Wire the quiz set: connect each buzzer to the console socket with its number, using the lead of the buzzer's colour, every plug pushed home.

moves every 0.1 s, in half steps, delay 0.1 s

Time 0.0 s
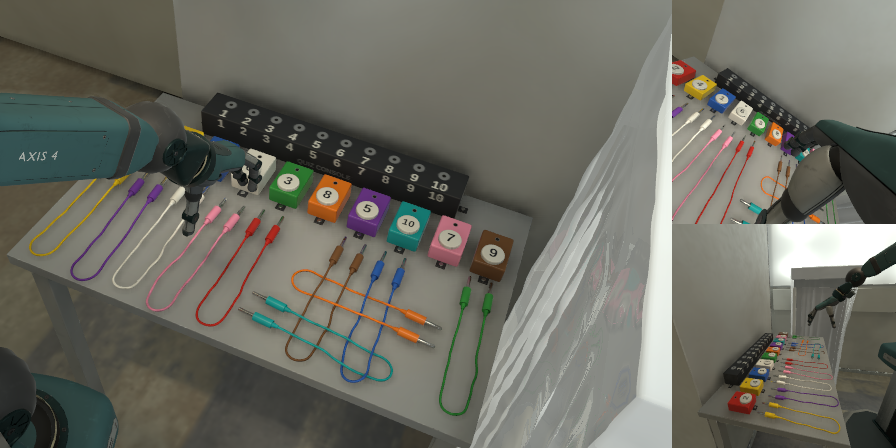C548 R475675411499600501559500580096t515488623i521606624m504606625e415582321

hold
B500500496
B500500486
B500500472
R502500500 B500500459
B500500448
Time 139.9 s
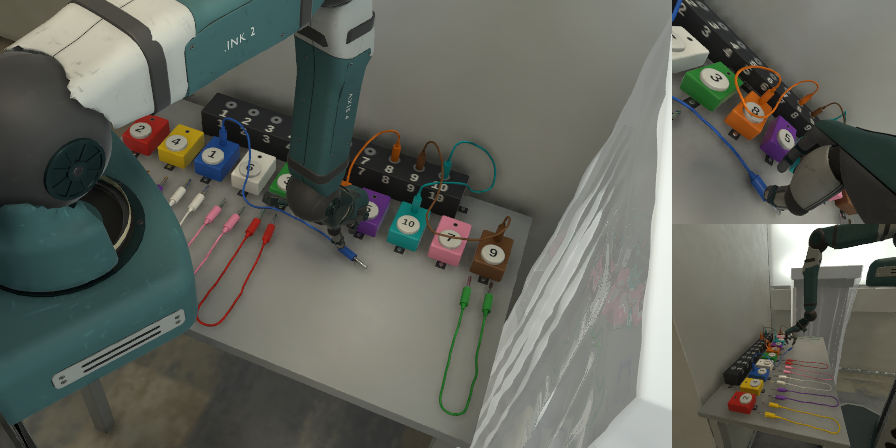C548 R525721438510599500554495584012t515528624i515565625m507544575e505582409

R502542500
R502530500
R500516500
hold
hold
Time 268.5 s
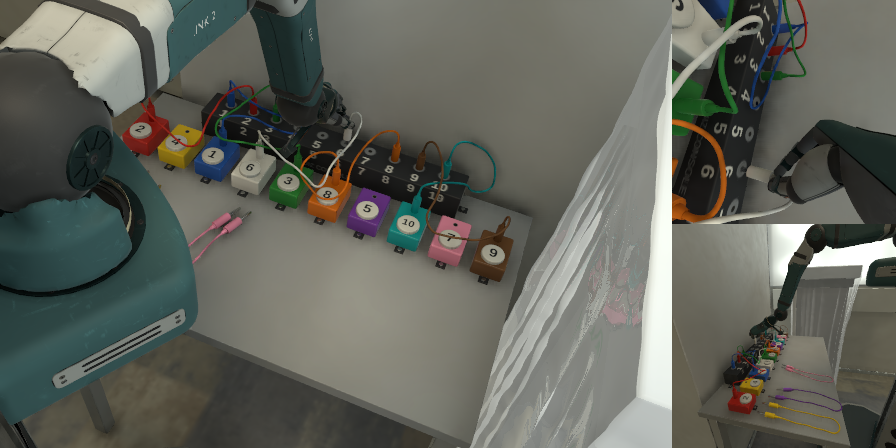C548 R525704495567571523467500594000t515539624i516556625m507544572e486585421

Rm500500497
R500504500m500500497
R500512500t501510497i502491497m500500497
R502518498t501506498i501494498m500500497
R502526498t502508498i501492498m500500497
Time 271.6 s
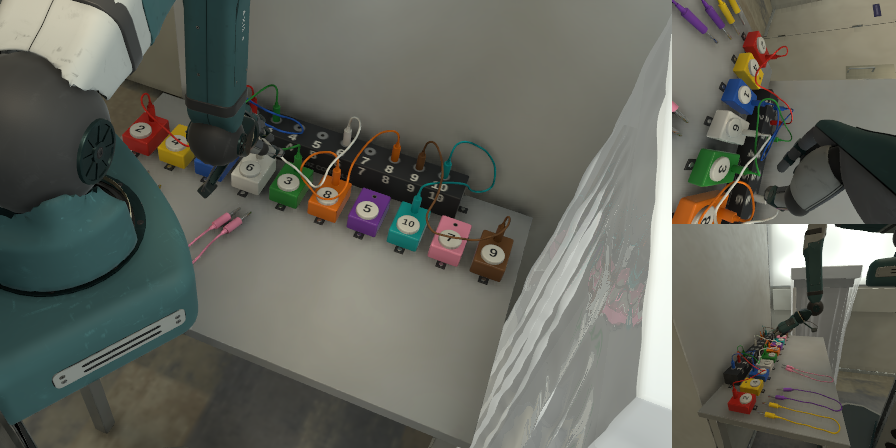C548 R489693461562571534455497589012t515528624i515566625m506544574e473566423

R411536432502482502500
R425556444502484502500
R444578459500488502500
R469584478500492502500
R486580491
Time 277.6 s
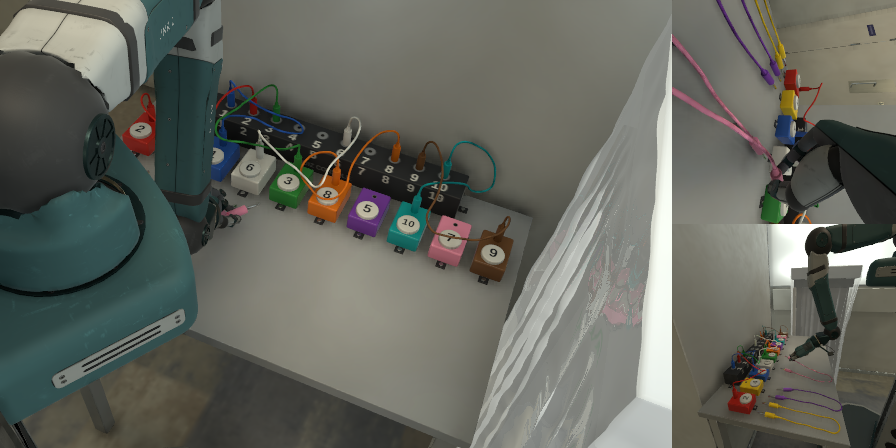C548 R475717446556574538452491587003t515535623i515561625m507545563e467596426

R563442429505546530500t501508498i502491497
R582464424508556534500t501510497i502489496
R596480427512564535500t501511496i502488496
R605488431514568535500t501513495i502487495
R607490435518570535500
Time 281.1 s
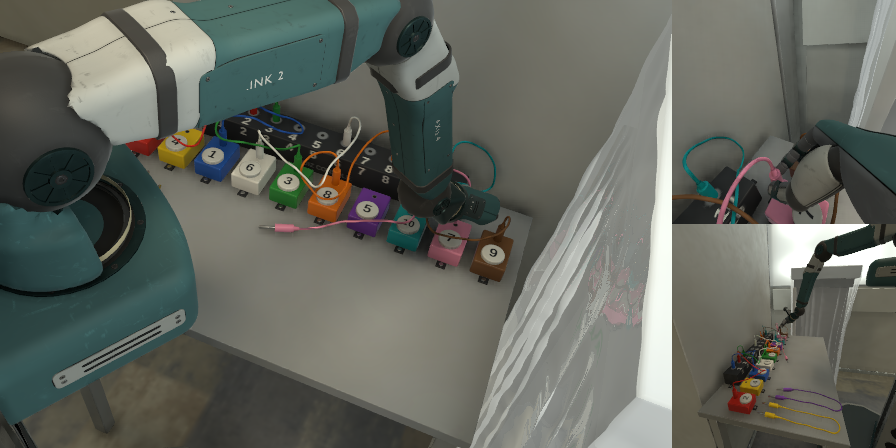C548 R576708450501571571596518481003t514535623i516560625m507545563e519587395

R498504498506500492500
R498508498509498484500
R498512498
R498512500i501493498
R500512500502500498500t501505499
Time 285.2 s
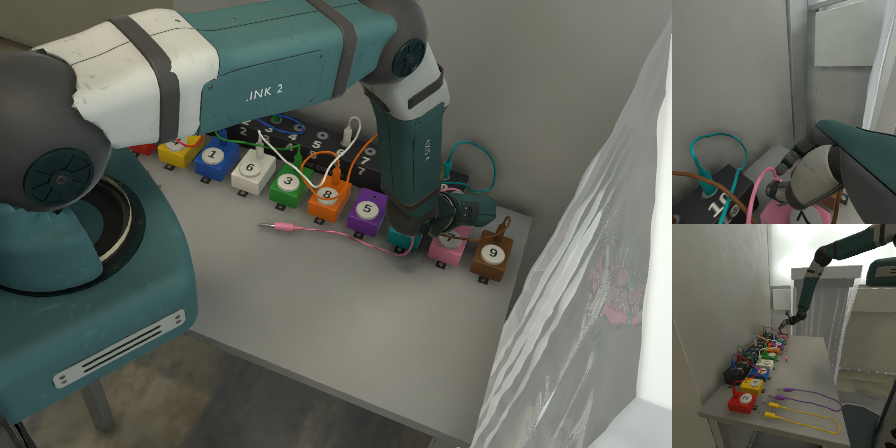C548 R576710450507570571599500490003t515534625i516560626m506544574e519593395

Rt500506500i501494500
Ri501494500
Rt500502499i500496499
Rt500509497i501489497m500500498
R500502500t501515495i503484494m500500497
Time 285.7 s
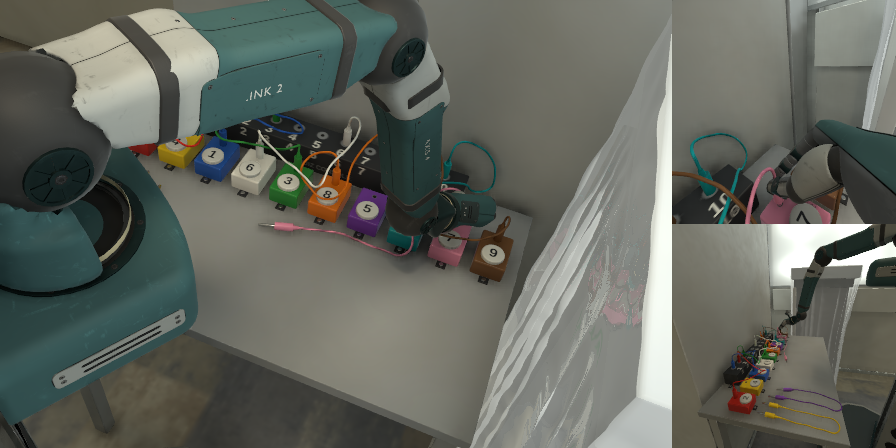C548 R576710450507570571599500490000t515537625i516555626m506544575e519593395

R498510500t501517495i503482494
R498518500m500500497
R498524500m501500497
R496532500t501516494m501500497
R496536500m500500497
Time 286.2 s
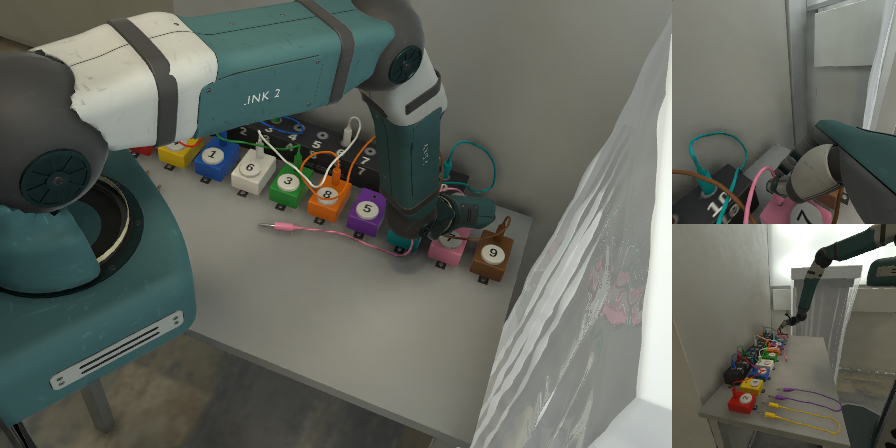C548 R576712450508570571599500490000t517537625i516553626m506544570e519595395

R496536498
R496538498m500500497
R496536498
Rm500500497
hold
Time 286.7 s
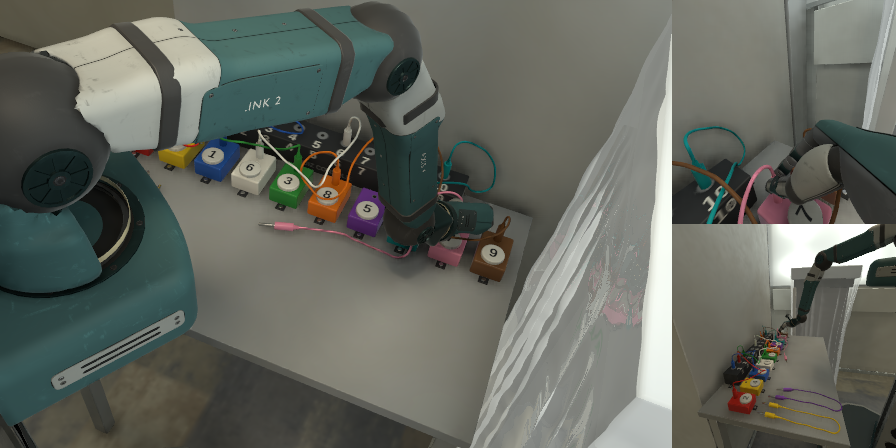C548 R576714450508570571599500490000t517537625i516553626m506544566e518598394

Rm500501497
hold
R496516500i503485494m500501499
R496508500t498509497i501493497m500499503
R496502500t498498499i499505499m500499506
R498500502t497491499i498511499m500498508
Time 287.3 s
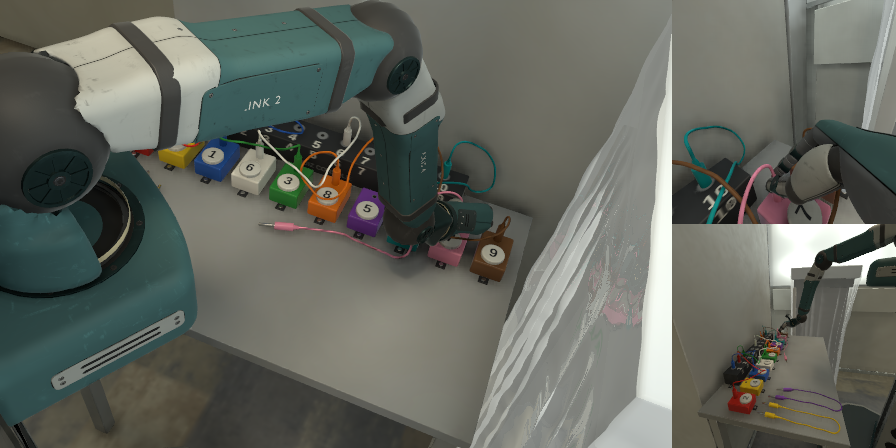C548 R576714450507570571599500490000t517537625i517555626m506544564e518598394

R498498496t498490500i498511499m500500505
R497482480500502500500i499511499
R494462462500504500500t500497500i499504500m500500502
R489444446498506500500m500500503
R481432437494504498500i500498501
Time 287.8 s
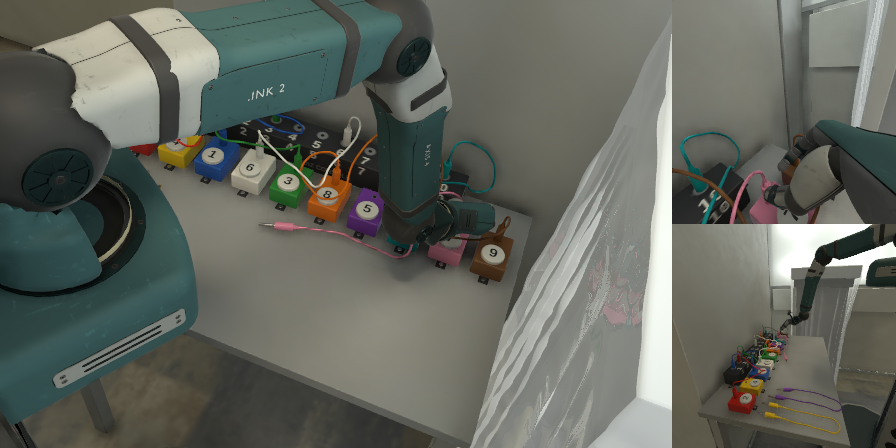C548 R575709444509571570599500487012t515528624i515567625m506543572e520592393

R472420427486498497500i500498500m500500502
R457420432478490493500
R426436460471476489500
R400462493467464490500
R389490526463454488500
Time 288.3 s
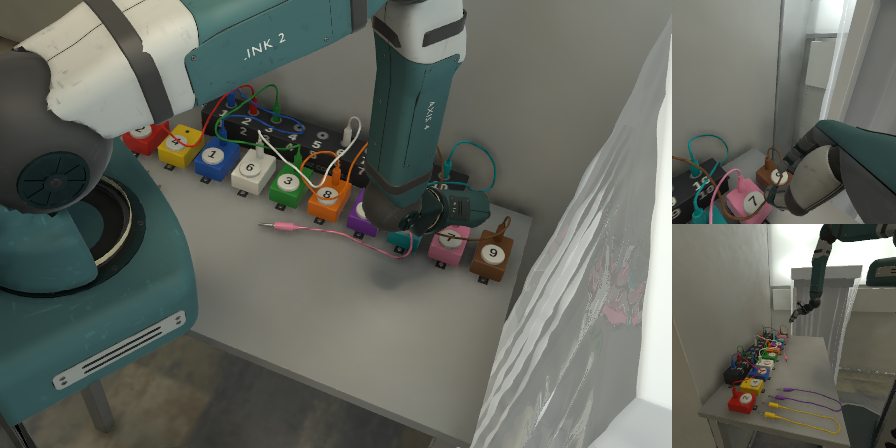C548 R562691428508582557600492499011t515528624i515565625m507543574e521566389

R386508544463446486500
R386514550465442484500
R388514552465440484500
R387516554467438484500
R383518554469436482500
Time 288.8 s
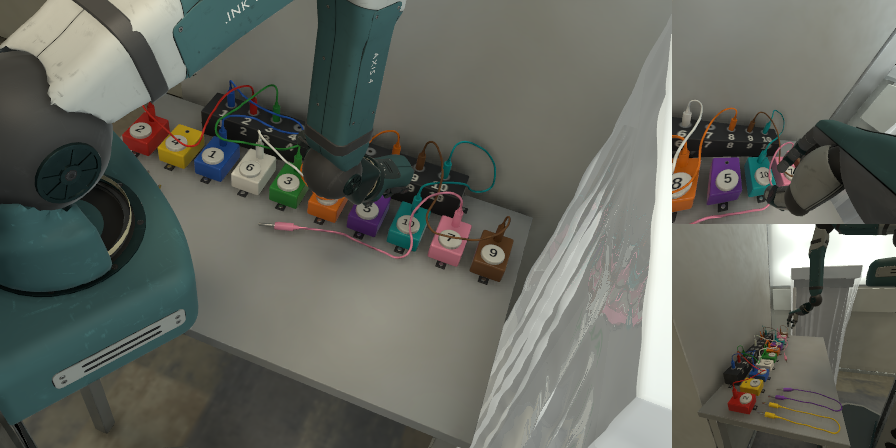C548 R532693437499596528585486551011t515528624i515565625m507543574e509560400

R378518552471434481500
R376522552473434481500
R382538548477438481500
R398556541481446483500
R433572527487462489500
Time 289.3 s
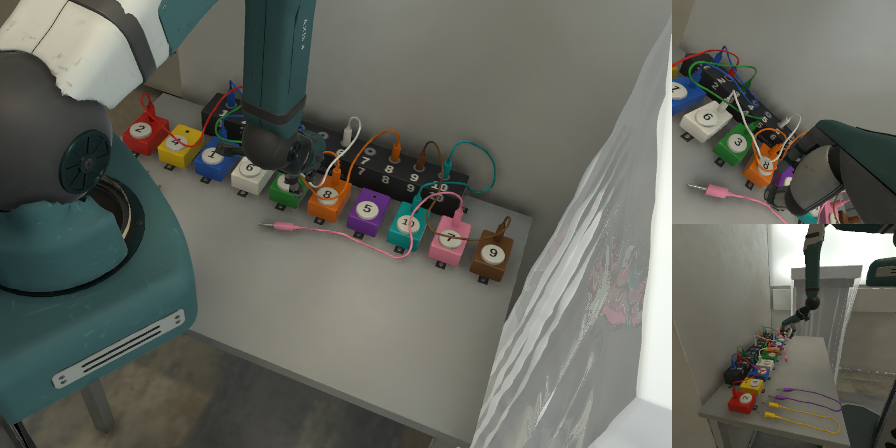C548 R503701448508599505540492591011t515528624i515565625m507543574e491561414

R463578516492476492500
R484568507
R492548502
R496524500
hold
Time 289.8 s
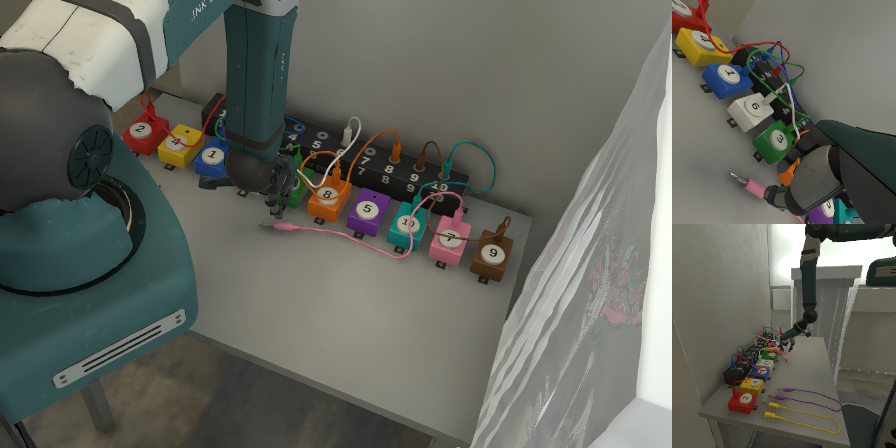C548 R496717451513599502526495596011t515528624i515565625m507543574e485577421

hold
R504518502
R508536502
R508546502500500500500
R506548502
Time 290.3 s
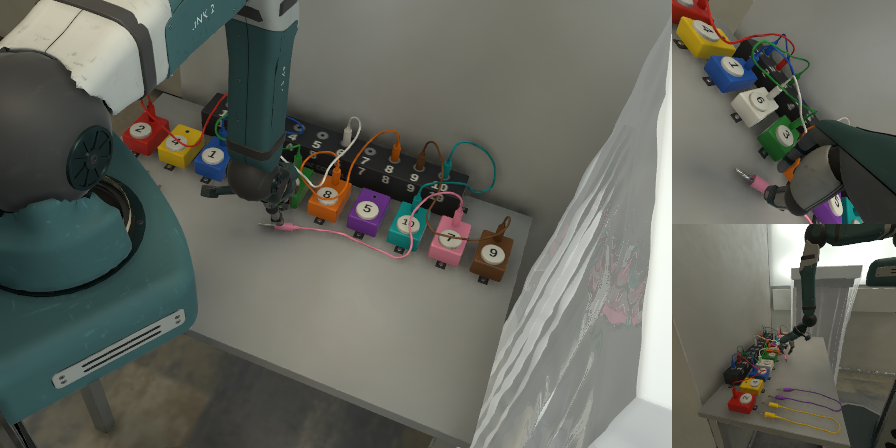C548 R497723451513599501526495596011t515528624i515565625m507543574e486582421

R502540500
R502528498
R500516498
hold
R500504500500500500500
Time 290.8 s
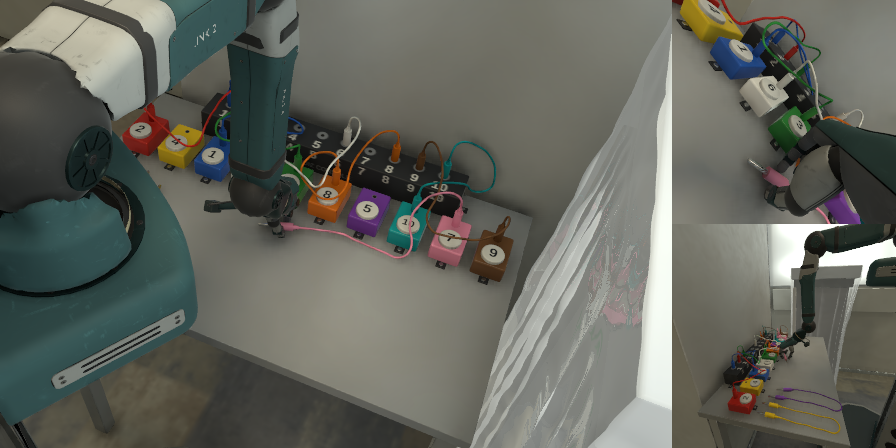C548 R498730451513599501527495596011t515529624i515565625m507543574e486591421

hold
R500504500502504502500t500502500i500497500
R502504498507520514500t501503499i501496499
R506502498511536525500t501509498i501491498m500500497
R506502498513542529500t503515496i502486496
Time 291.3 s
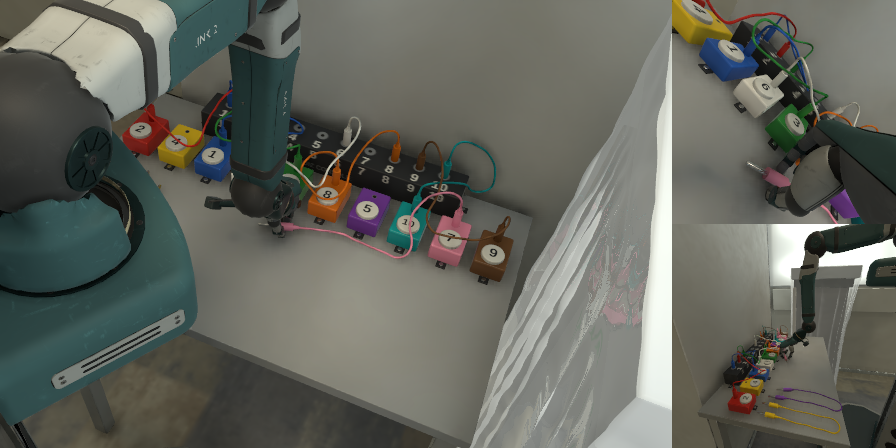C548 R498730451506600503536495593008t514530624i516562625m507543574e487591420

R504500496517544529500t502514496i502488496m500500497
R504500494519544529500i502489496m500500497
R506500494521542527500t501510497m500500497
R504502496525538523500t501509498i501491497m500500497
R504504494527536523500t501507498i501493498m500500497
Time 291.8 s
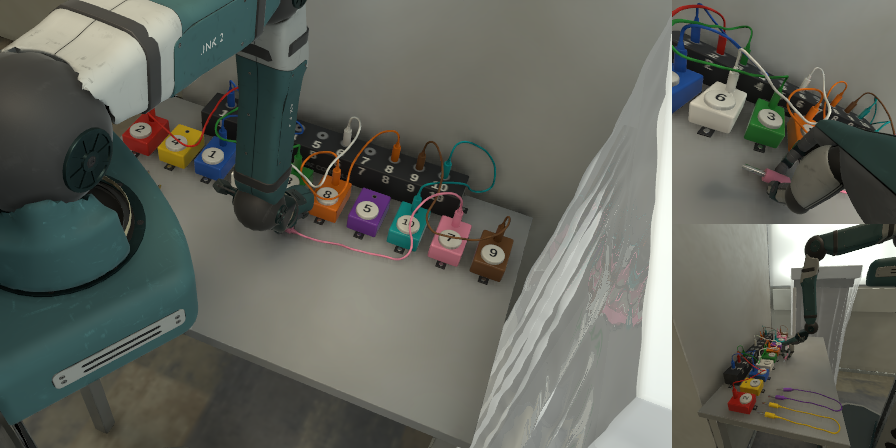C548 R498730451485596523571495570003t515534623i516559624m507543569e489593419

R502504494527534521500t501506498i501494498m500500497
R502504494529530519500t500505499i500496499m500500497
R502504494529528517500t500503499i500497499m500500497
R502506492531526516500t500502500m500501498
R500508492531522514500i500498500
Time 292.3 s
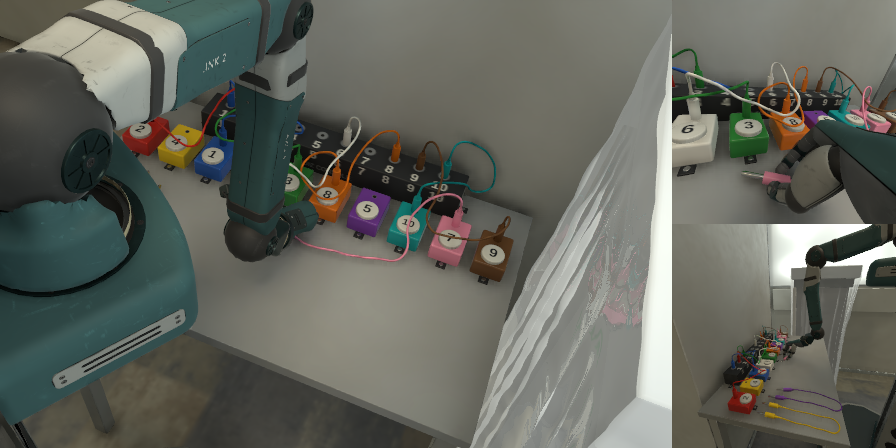C548 R498730451478583552589495545003t515534623i516560624m507544564e490602417

R500508494531518512500t500501500m500501500
R500506498518510507500t499500500i500498499m500500501
R500506498506504502500t499498500i500499499m500500502
R502504500m500499503
Ri500498500m500500504
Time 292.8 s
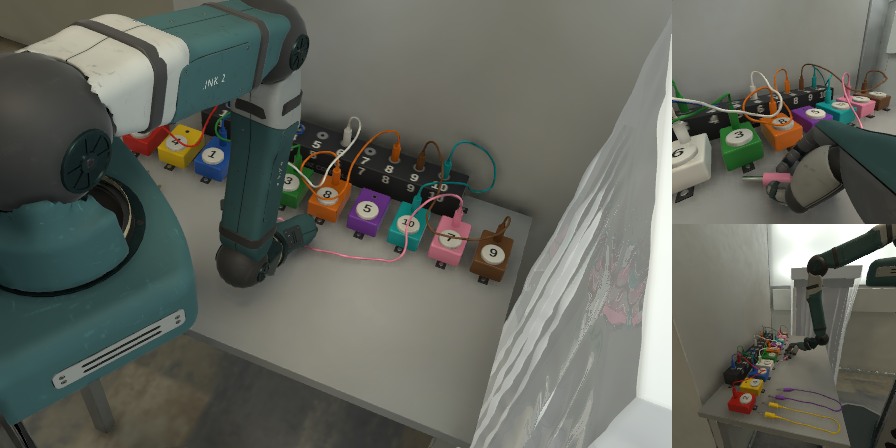C548 R498731450479571568594495534004t516534623i516561625m507544565e490610415

Rt499502500i501494499m500500502
Rt499501500i500497499m499500500
Rt500501500i500501500m500500498
hold
R500504500
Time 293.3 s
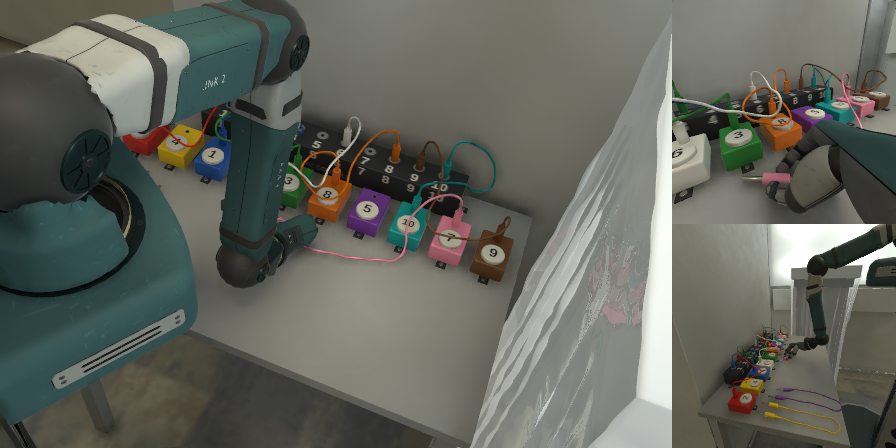C548 R498731450479571568594495534004t516534623i516561625m507544566e490610415

hold
Rt499500500
hold
Ri500499499
hold
Rt499501500i500496499m499500508
Rt499507498i501491498m499500505
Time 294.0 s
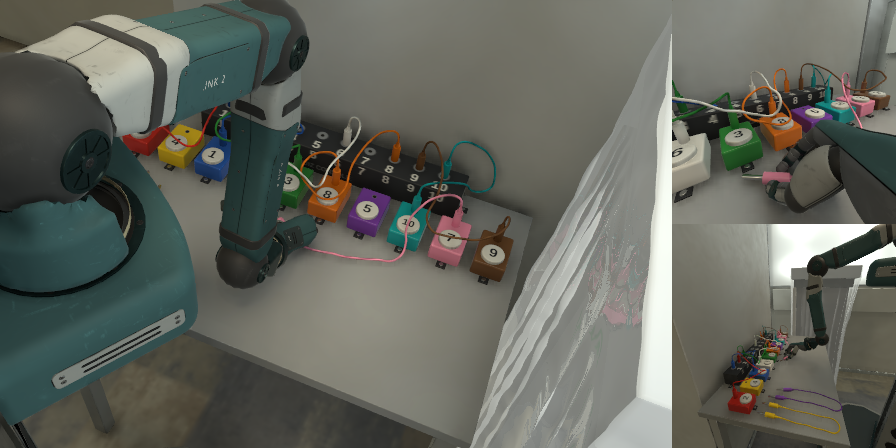C548 R498731450479571568594495534004t517534623i516562624m507544566e490610415

Rt500512496i502486496m500500501
Rt500513496m500500497
Rm500500497
Rm500500497
Rm500500497
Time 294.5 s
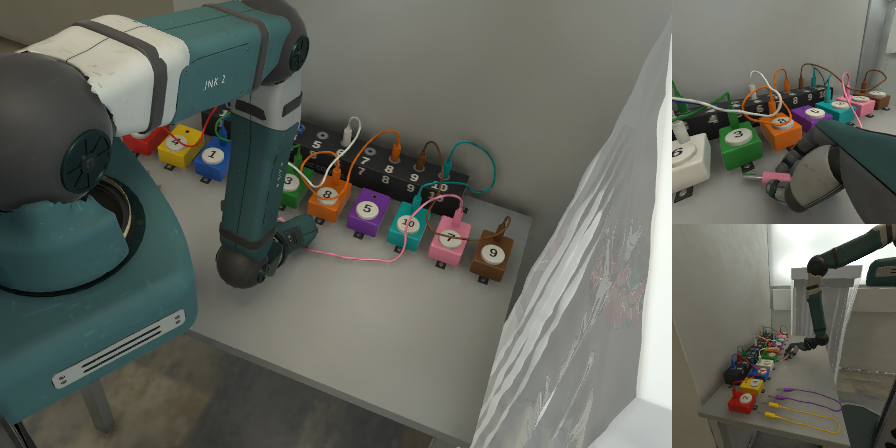C548 R498731450479571568594495534002t517535623i516559624m506544568e490611415

Rm500500497
hold
R500490502m500501498
R500468500
R502438502498494492500t500511497i501490497m500501498
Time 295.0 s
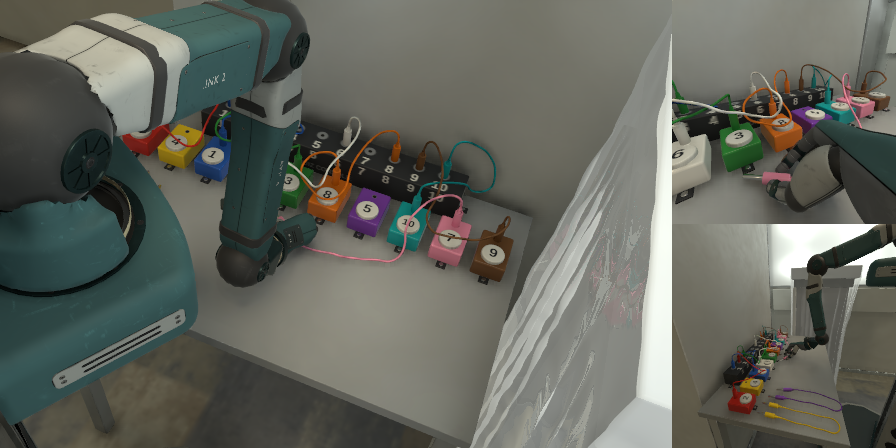C548 R498729450479571568594495534002t516535623i516559624m507544564e490610415

R502412504491486480500t500506499i501495499
R510398505484478469500t500507498i501493498
R520394509480474457500t501509497i502491497
R533400512478472451500t501511496i502489496
R545412514475472449500t501512496i502487496
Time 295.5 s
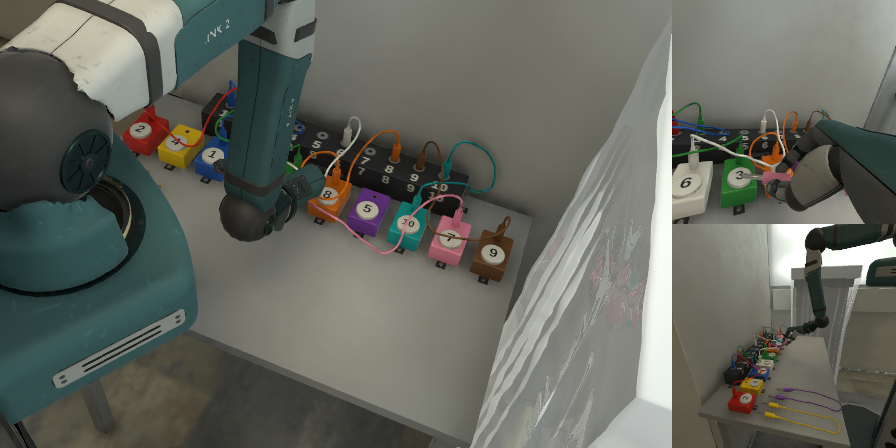C548 R502705451490583555583476551003t516535623i516560625m507545562e493586418

R553426517473474449500t501513496
R557438521474474451500t500508498i501492498
R558448529474472451500t500506498i501494498
R556458541472472451500t500504498i500495498
R555466555472468451500t500504499i500496499
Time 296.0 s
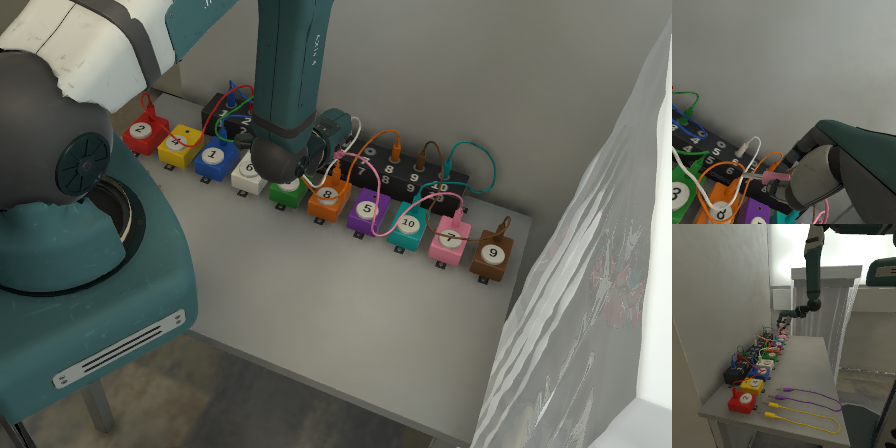C548 R518688456520592535551460577003t516535624i516560625m507545562e495564413

R547478566473466449500t501506498i501494498
R542488578473464449500t501508498i501493498
R536496588473464449500t501509497i502491497
R535510594474464451500t501511496i502490496
R533534594476466451500t501512496i502488496
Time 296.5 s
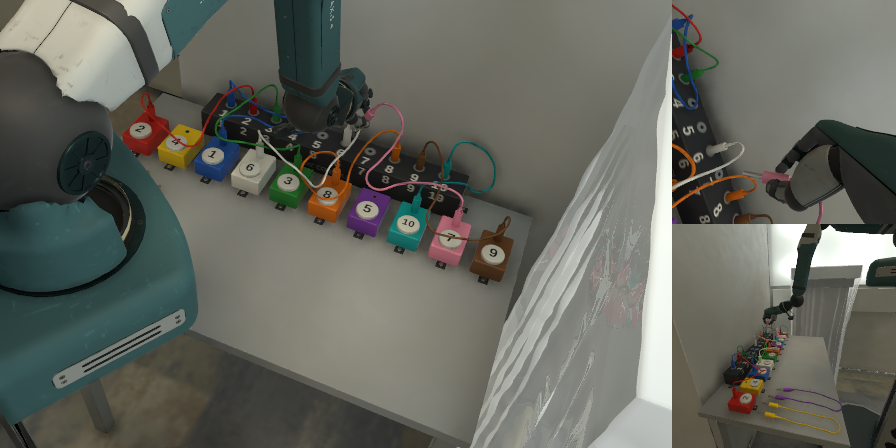C548 R531684477553582524505469595003t517535623i516560625m507545562e493562413

R526556577482472461500t500513496
R512576543489484477500i501487496
R503578516496492490500i502487496
R498566504t500513495i502486495
R496542500
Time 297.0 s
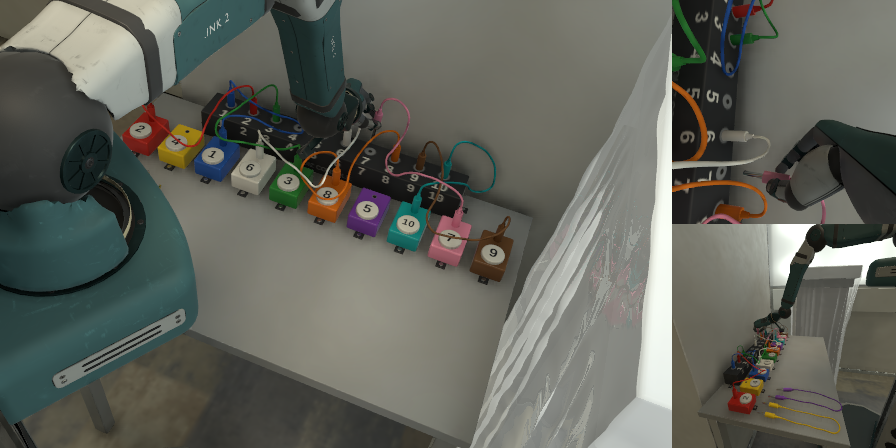C548 R537700490567570525482483597002t517536623i516560625m507545562e492583418

Rt500512496i502488496
R498504500t500509497i502489496
Rt499504499i501494498
hold
hold
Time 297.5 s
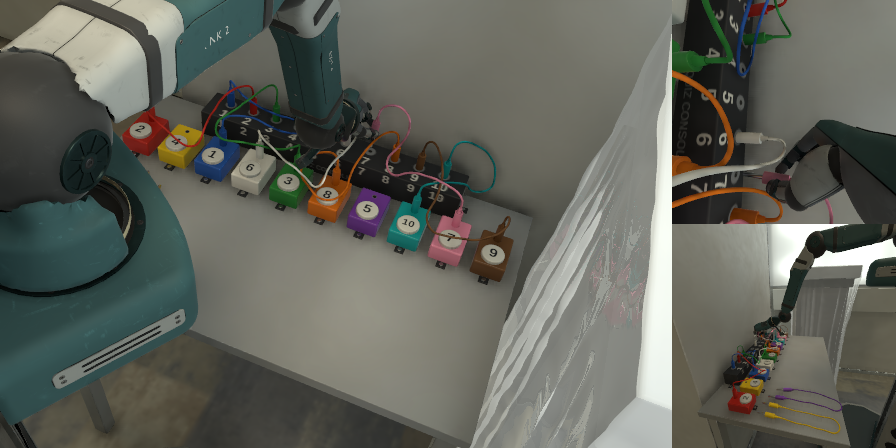C548 R537704491567570525482483597003t516535624i516560625m507545562e492589418

Rm500500501
R498500498498498498500
R496506498494496494500
R496512500492494492500
R498512500
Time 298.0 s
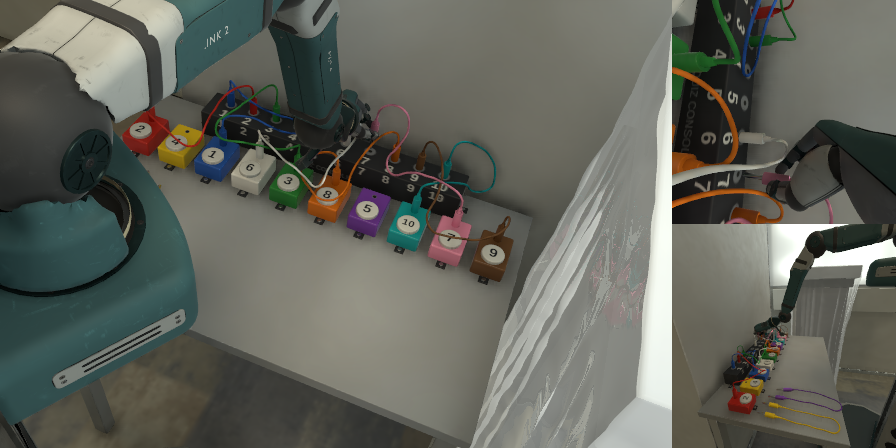C548 R536704490568569525479486597003t516534624i516559625m507545563e492589418

R500512500
R500512500
R500512498
R498508498
Rt500507498i501493498
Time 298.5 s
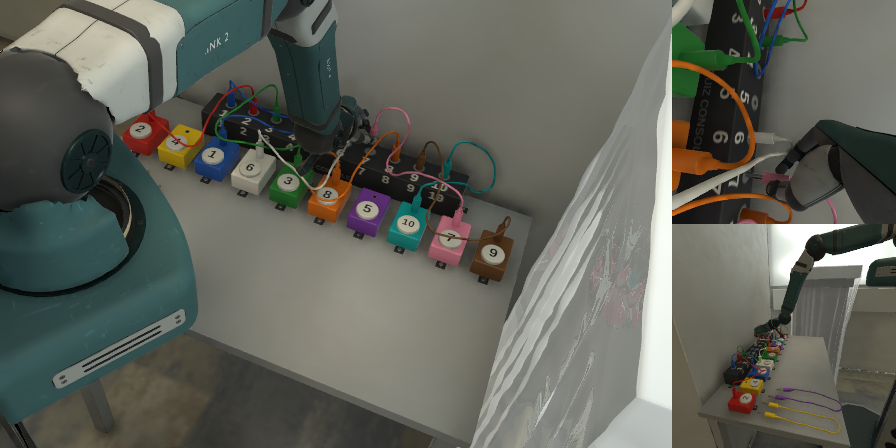C548 R536707490569568524478487597003t516534624i516559625m507545563e492592418

Rt500509498i501491498
Rt501511497i502490497
R500502500t501515495i502485495
R498504500500498498500t502522491i504478491
R498506500t502523490i504477490
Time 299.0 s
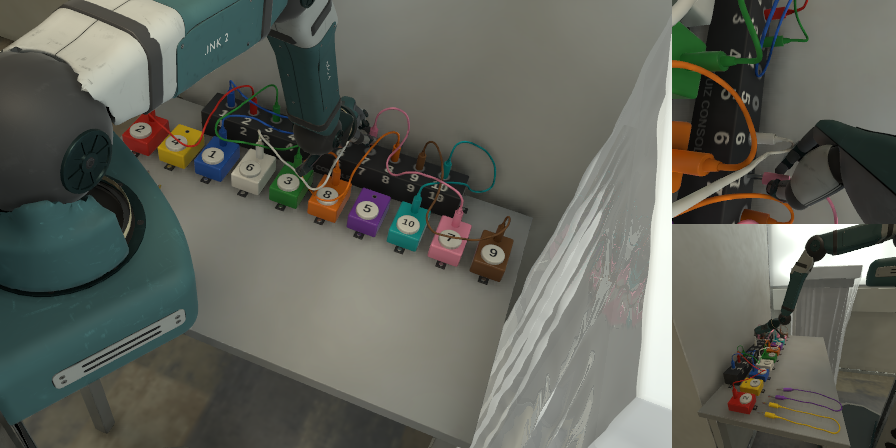C548 R536708490569568525478487597002t516535624i516559625m507545563e492592418

R498510498t502523491
R500514498
R498518498t502519492m500500499
R502518500t502512495i499489495
Rt502507498i498495498m500500501
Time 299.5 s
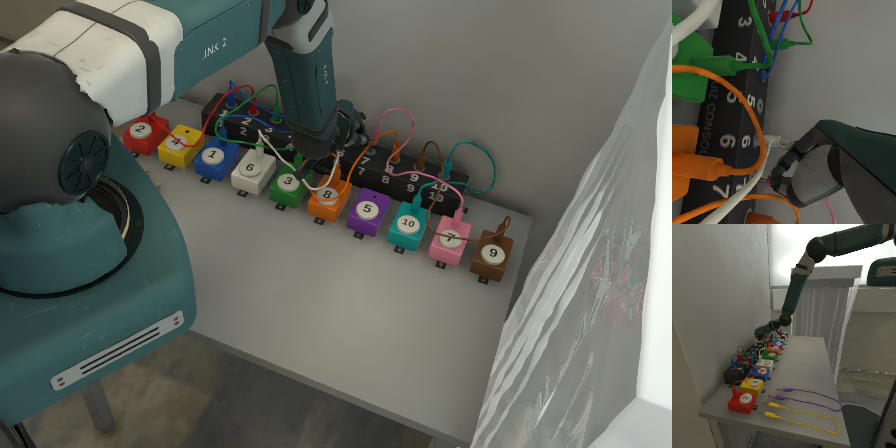C548 R535710490569568525478487597000t514542622i520550622m507545563e491594418

R506510502t501493502i497508503m500499505
Ri499504503m500499512
Rt501499501i499504501
Rt501505499i500499499m500500502
R508504498t501503499i500502499m500500501
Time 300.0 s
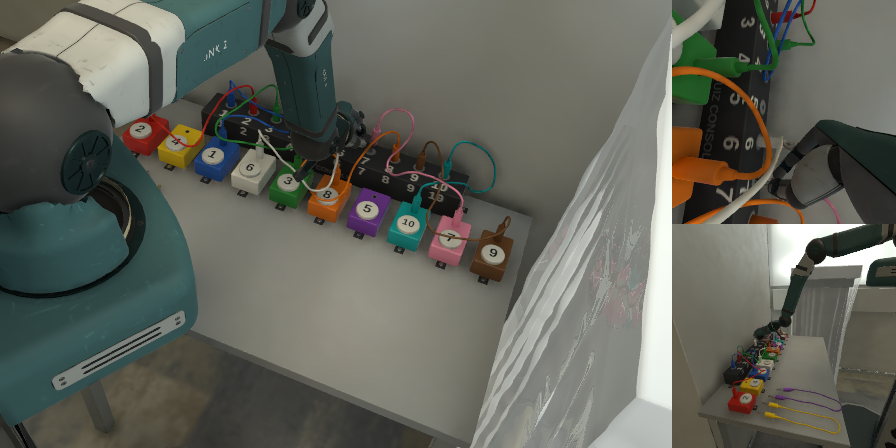C548 R535711490569568525478487597000t515538624i517552624m507544573e491595418

R508502498t500495500i499509501
Rt500489501i498514502
R510502499t500488501i498514502m499500501
R510500499492498498500t500492501i499513502
R510496499486496499500i499511501m500500501
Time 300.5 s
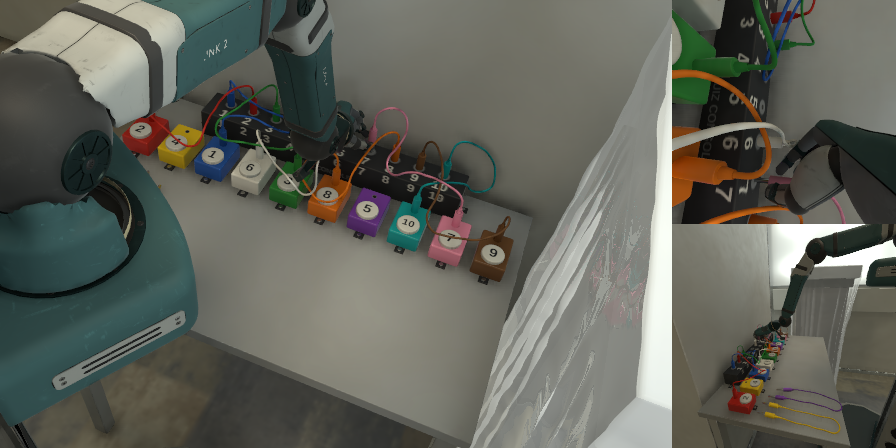C548 R535710490569568525477487597009t515529624i515562625m506544574e491595418

R510494499482496499500i500508500
R510492498482494499500i500505500
R508492498486496499500
Ri500501500
Ri501500500
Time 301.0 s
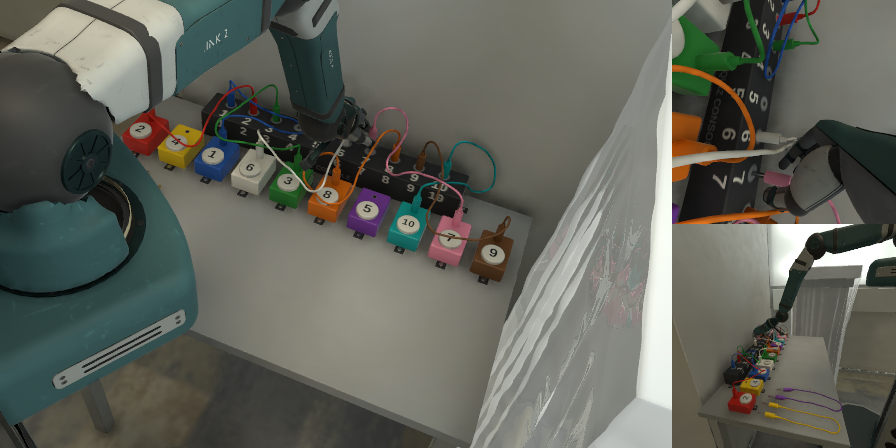C548 R536709490568571518474500597016t515527624i515571625m507544574e491590418

R502500500i500499500
Ri500499500
R504500502i500498501
R508498502
R506498502i500498500
hold
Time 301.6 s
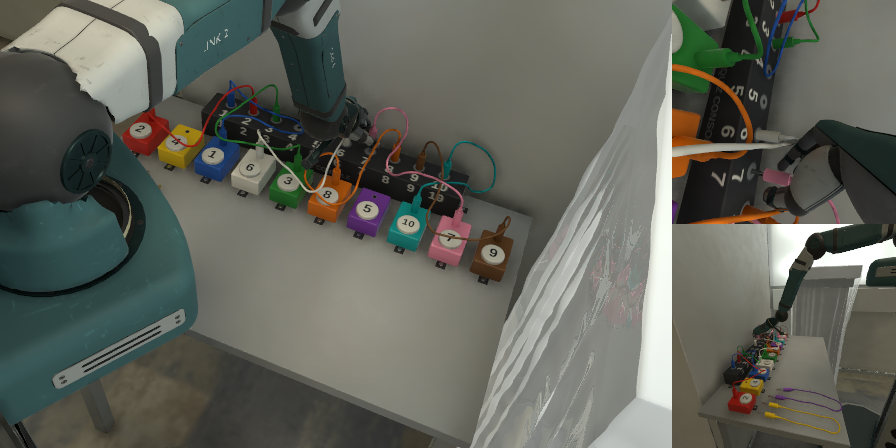C548 R537708491568571518474500597014t515527624i515568626m507544574e492590418

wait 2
Rt500505500i501494500
Ri500495500
Rt500505500i501494500
Rt499505500i500494500
Rt500505500i501494500
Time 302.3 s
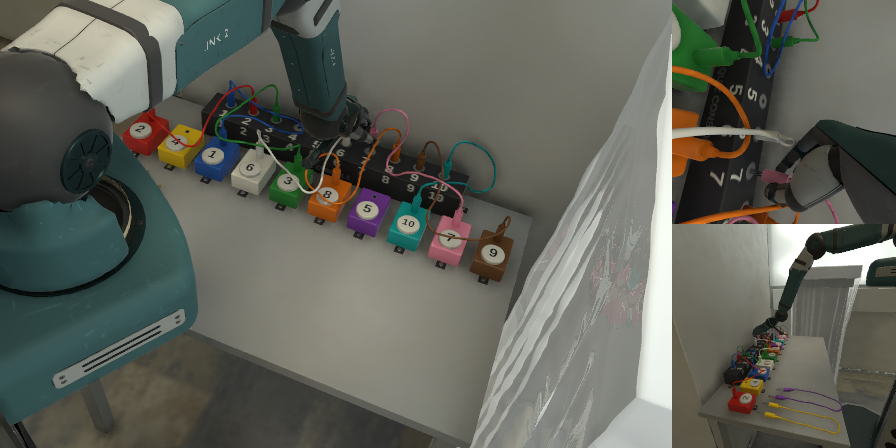C548 R537708491568571518474500597006t516532625i516561626m507544574e492590418

Rt500501500i500498500
Rt501510497i502489496m500500499
Rt501520493i503480492m500500497
Rt502527489i505473488
Rm500500497
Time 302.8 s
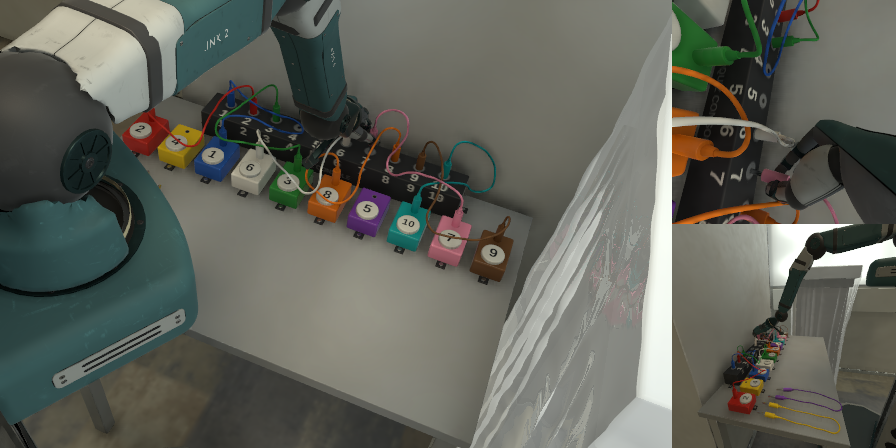C548 R537708491568571518474500597002t516534624i516558626m507544573e492590418

Rm500500497
Rm500500497
Rm500500497
hold
Rm500500497
R502500500502500500500
